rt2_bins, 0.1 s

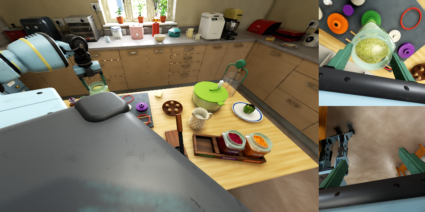R 286 -459 352, -23 0 -97, 0 -100 0, 110. L 239 652 269, 0 0 -100, 98 -22 0, 79. Base. Head 42 46. Camera 104 55 620, 52 46 -72, 67 -74 0

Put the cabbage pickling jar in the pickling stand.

0 128 128 128 128 128 128 0 139 112 129 128 129 127 94 128 128 128 128 128
